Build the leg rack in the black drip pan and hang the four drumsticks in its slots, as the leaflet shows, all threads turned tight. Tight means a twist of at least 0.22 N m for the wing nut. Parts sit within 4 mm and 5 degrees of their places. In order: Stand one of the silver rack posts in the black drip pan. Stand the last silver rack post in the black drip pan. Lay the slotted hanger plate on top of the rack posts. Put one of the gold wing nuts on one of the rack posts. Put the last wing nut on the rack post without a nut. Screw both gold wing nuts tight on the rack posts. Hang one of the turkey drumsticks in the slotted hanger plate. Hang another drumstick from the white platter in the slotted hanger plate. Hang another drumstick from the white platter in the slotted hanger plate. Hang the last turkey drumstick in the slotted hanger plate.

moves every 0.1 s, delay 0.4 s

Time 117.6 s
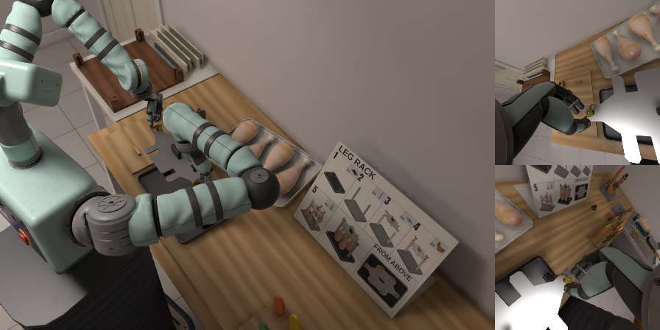C550 R464750452477594525564534431019t513524604i518555605m504555605e504699401 L427750504490594468472466410019t512477604i518445605m503445606e368654514

R496502498500548500500 L502504499500557500500
R496498497500546500500 L501500498500558499500
R496498497500545500500e502499494 L500499496500558499500
R496499498500545500500 L500499496500558500500
R496499500501545500500m499498499 L500499496500558500500t499499500
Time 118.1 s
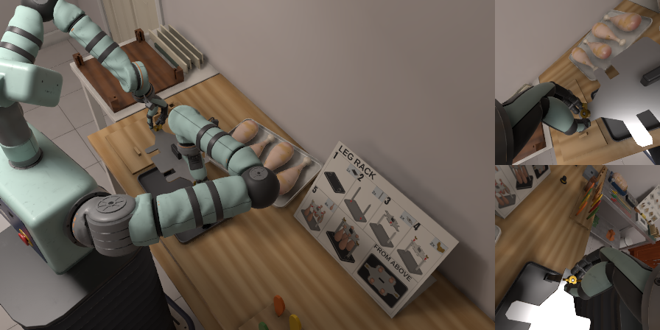C550 R464755452497594534509534406019t513523604i518555605m504555606e504697401 L427755504472594479425465443019t513477604i518445605m503445606e363664522

R497499501501545500500 L499499496499558500500
R497499501500542501500t502502500 L498499497499559500500
R497498501500526501500m499497499 L497499497500559499500t498498500
Rt503503500 L496499498500558499500i500501500e510517501
Rt504504500 L496499498500558500500e514512499
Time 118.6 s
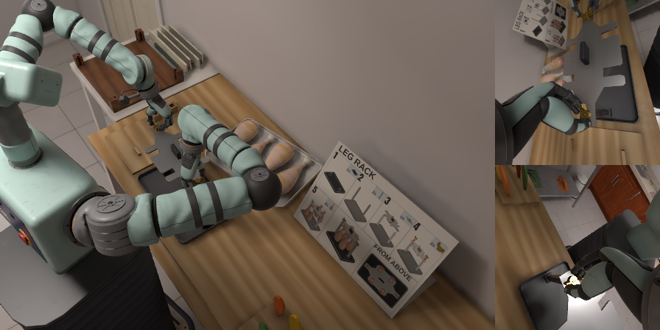C550 R464754451524594525435535433021t511522605i518555605m504557606e505695397 L428755504469594515416465541020t514477604i518444605m503445606e359677528

Rt504504499m498497499 L496499499500558500500e515511498
Rt505505499 L496499499500559500500e516509497
Rm499496499 L496500500501558500500
L496499501501558500500
Rt503505499 L496498501500551500500t497498500i501501500
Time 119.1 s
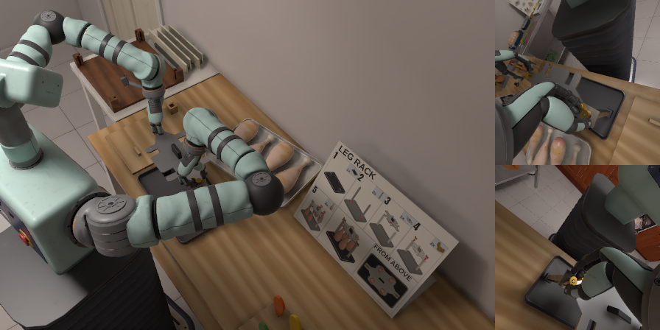C550 R464754450530594516416534457021t511522605i518555605m504556605e505695395 L428755503499594534499466594020t513477605i518445605m503445606e364686528

Rt502505499 L498495500501510500500t496498499
L501491498501466500500i501502500
Rt502505499 L502487498500447499500
L501485500500444498500t499500500i499500500e484485502
Rt502506499 L501488501500445497500t501501501e481483502
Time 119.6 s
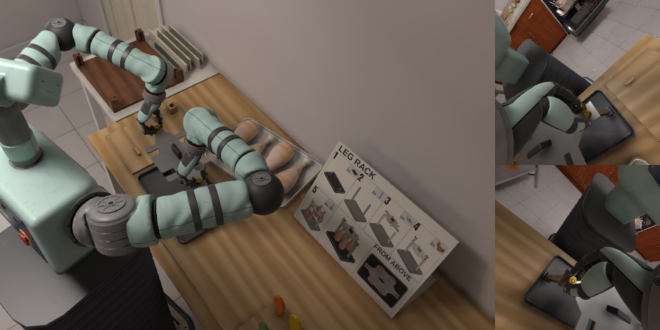C550 R463755451530594516416534457020t513522605i518555605m503556605e505695395 L427754503527594519576467555020t514477605i518444606m503445606e368689527

L501492502500445497500t502501501e483485501
L501495502500444498500t502501500e485485500
L501498502500444499500e490484498
L501499502500444499500
Rt501506499m500495498 L500499502500443500500
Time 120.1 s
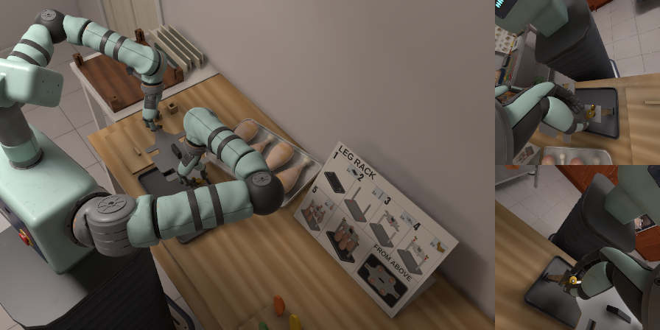C550 R463754450530594516416534457020t513523605i518555605m503556606e505695395 L428749503502594535495465594018t511476605i518445606m503445606e360681528

L499498502499443500500
L498498503500444499500e505474489
L498499502500443500500
Rt502505498 L498499502500443500500
L497498502499443499500
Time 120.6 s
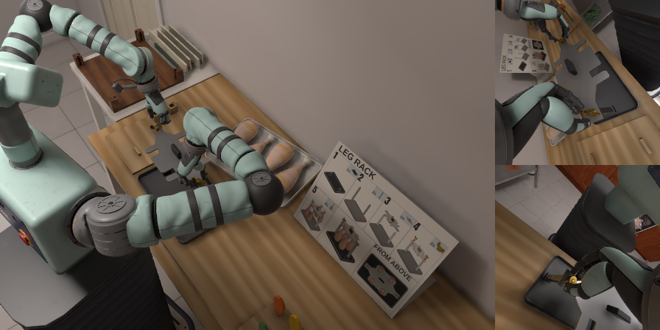C550 R463754450530594516416534457020t513523605i518555605m503556605e505695395 L428748504470594519415465539019t513476604i517445606m503445606e357670526

L496499502498442498500
Rt502505499m500495498 L495503501498441498500e520481482
R498498500 L495505501498445498500
L497503500499466498500
hold
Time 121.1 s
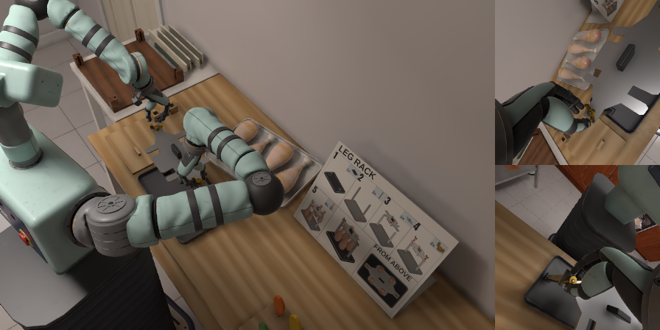C550 R463755451530594516416534457019t513524604i518555605m503556605e505695396 L427748504473594478432466436019t513476604i517445606m503445606e363657518

L499499500
L499499500501500500500
hold
Rm500495498 L498498500500500500500
L498498500
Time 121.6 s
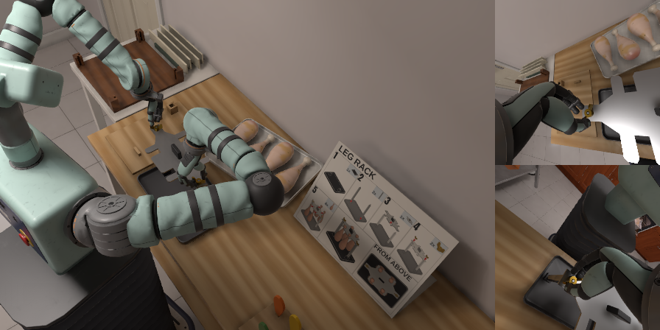C550 R463755450530594516417534456019t513524604i518555605m503555605e505695396 L427750504490594467472465410019t513476604i517445606m503445606e369653513

R498498500500502499500 L499500500500501500500
R498498500500508499500t502504500 L499504500500504500500
R498498500500514500500 L498507499500508500500
R498498500500517500500 L498509499500510500500
R497498501501519500500t503505499m499494498 L499508500500510500500
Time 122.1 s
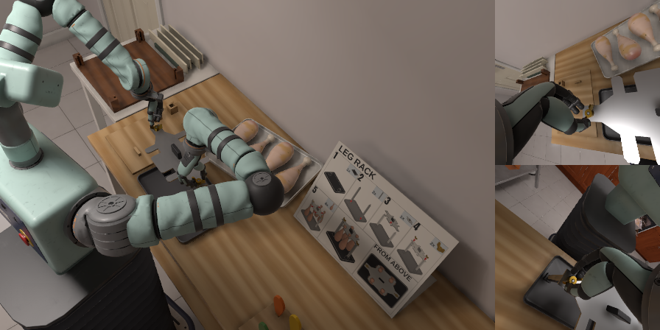C550 R463755451530594516417534457019t513524604i518555605m504555605e505695396 L427750504490594467473466410019t513476604i517445606m503445606e369653513

R497498501501519500500 L499504500500513499500
R498498501500518500500 L500500499500517499500
R498498501500518500500t504506499 L499499500500518500500
R497498501501518500500t505507498 L499499500500518500500
R497498501501518500500 L500499499500518500500
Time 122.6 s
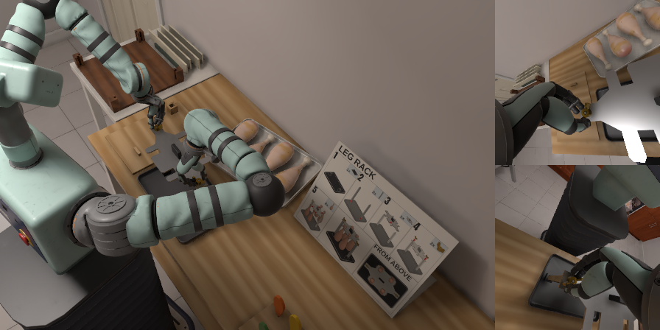C550 R463755450534594506407534485020t511522605i518555605m504555605e506694393 L427754504484594470455466417019t513476604i517445606m503445606e369657516

R498498501500519500500t506508498 L500499499499518500500
R499498502500519500500t507508498 L500499499499518499500
R499498502501519500500 L499499500500518499500
R498498501501519499500t508509498 L499499499500518500500i501501499
R498498501500518499500 L499499498500518500500
